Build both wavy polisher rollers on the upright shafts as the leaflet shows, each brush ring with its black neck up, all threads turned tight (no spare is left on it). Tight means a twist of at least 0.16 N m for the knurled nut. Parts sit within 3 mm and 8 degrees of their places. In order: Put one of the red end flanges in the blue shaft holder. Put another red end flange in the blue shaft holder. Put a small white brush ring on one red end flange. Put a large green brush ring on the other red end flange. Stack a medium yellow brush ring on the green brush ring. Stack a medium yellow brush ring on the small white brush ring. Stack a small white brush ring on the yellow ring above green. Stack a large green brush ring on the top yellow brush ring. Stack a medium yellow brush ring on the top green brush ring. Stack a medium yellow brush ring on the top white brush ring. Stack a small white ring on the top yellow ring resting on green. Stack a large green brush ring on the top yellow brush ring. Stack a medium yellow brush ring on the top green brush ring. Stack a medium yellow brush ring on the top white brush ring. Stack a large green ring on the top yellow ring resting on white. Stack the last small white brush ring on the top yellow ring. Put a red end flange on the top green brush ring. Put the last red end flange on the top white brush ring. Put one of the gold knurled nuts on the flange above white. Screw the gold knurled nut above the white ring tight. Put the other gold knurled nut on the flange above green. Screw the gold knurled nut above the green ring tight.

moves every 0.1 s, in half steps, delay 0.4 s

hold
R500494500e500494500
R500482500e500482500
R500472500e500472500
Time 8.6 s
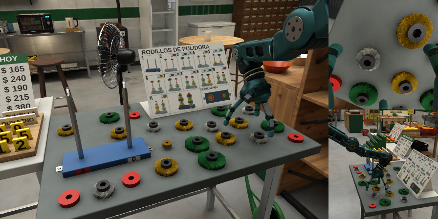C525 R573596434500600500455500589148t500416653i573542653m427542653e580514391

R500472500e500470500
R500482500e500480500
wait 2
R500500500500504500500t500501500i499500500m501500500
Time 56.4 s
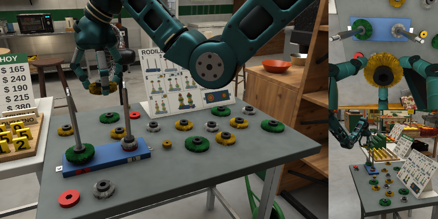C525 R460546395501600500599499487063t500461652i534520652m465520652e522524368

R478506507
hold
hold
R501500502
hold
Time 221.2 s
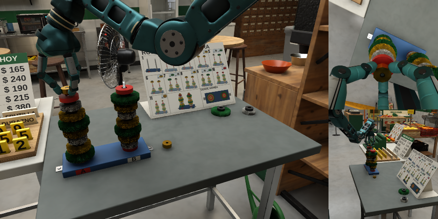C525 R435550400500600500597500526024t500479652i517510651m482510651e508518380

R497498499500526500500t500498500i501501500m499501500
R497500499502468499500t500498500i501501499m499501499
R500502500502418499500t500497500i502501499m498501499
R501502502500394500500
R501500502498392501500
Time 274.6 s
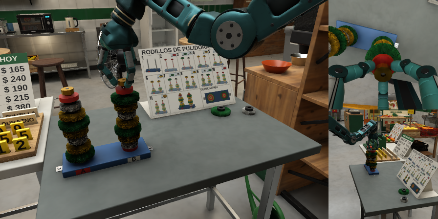C525 R470550413501600501599499517033t500475652i521512652m479512652e536514376

Rt500500501
R500500500500470500500t500504500i497498500m503498500
R500500500500426500500t500505500i496498500
R500500500500410500500t500505500
R500500500500418500500t500505500i496498500m503498500
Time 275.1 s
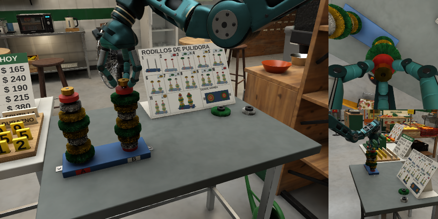C525 R470550413500600500591500541037t500473652i523513652m477514652e535510380

R499500503500428500500t500499500i497498500m503498500
R500498500500466500500m501500500
R502498499500520500500t500510496i490494495m511494495
R502500499500556500500t500520491i479488488m521488488
R502500499500576500500t500524488i474485482m527485482
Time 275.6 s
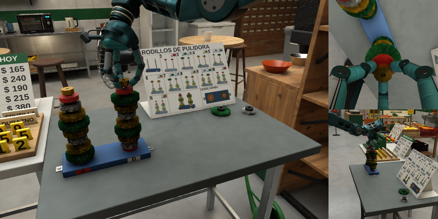C525 R470550413500600500549500587029t500478653i519511652m479512652e530498385

R502498499500594500500t500524488i474485482m527484482
R501498497500606500500t500521489i477487485m524486485
R501498497500610500500t500524488i475486483m526485483
R499498498501588502500
R499498498501546502500
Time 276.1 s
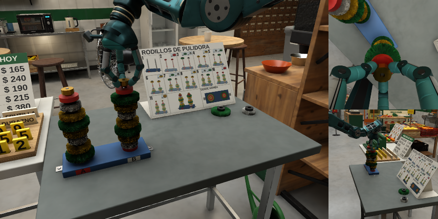C525 R470550413500600500570500572024t500479652i516509651m482511651e532503383

hold
Rt500522489i477487485m524486485
Rt500518492i481489489m519489489
R499498498500520500500t500510496i489494495m511494495
R499498498499562498500t500501500i499499500m501499500
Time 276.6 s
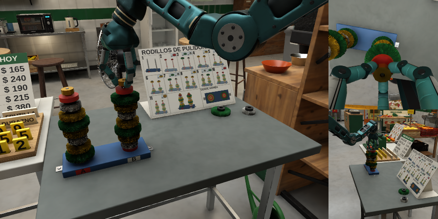C525 R470550413500600500600500500024t500479652i516509651m482510651e537515375

R499498498500576500500t500499500i501500500m499500500
R497500499500544500500t500499499i501501499
R497500499500492500500t500498499i501501499m499501499
R500502500501438497500i501500499m498501499
R501502502502406499500t500497500i501501499m497502499
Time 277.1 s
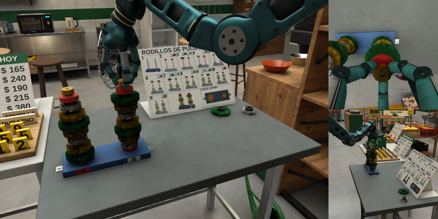C525 R470550413500600500596500473026t500478653i517510652m481511652e536517373

R501500502500394500500m499501500
R501500502498412501500t500498500
R498498501498452501500i502501501m500500501
R500500500t500499501i502501501m499501501
Ri502501501
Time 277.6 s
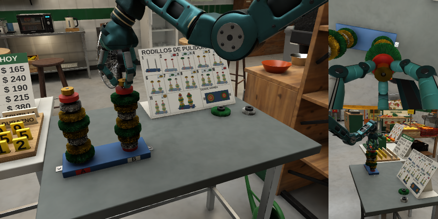C525 R470550413501600501599499510033t500475652i521512651m478513651e536515375

Ri502501501
Rt500499500
R500500500500496500500t500503499i499499500m501499500
R500500500500460500500t500506500i495497500m504498501
R500500500500420500500t500505500m504498500
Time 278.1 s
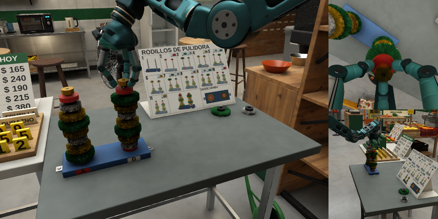C525 R470550413500600500591500541036t500473653i523513652m477513652e535510380

R498498501500412500500t500505500m504498500
R500500500500422500500t500503498i496498498m504498498
R501500502500432500500t500512494i485492492m515491492
R501498502500472500500t500520490i476486485m525486485
R501496502500526500500t500522488i473485482m528484482
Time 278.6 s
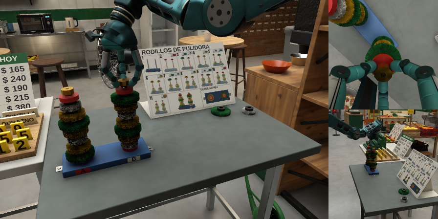C525 R470550413500600500570500572029t500477653i520511653m480512653e532505382

R501496502498560501500t500518491i478487486m522487486
R501496502500578500500t500516493i480489489m520489489
R501496502500594500500
R501496502501606502500
R501498502501610502500t500518491i478487486m523487486
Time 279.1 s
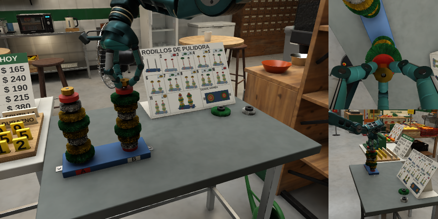C525 R470550413501600500554500584024t500480651i518510651m482510651e529495386

R501496502501586502500t500520490i475486484m525486484
R500496500501542502500t500521488i474485482m526485482
Rt500519490i477486485m524487485
Rt500514493i482489489m519490489
Rt500515493i480488489m520489489
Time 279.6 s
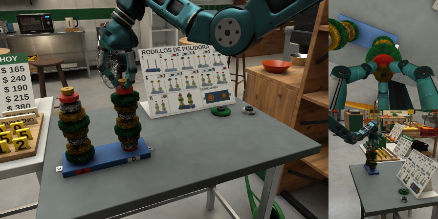C525 R469550413500600500599500511024t500480652i518510651m482510652e536513377

R501496502499524498500t500508497i489494495m511494495
R503496501499568498500t500501500i499500500m501500500
R503496501502574499500t500499500i501500500m499500500
R502498499503538501500t500499499i501501499m499500499
R502500499500484500500t500499499i501501499m499501499
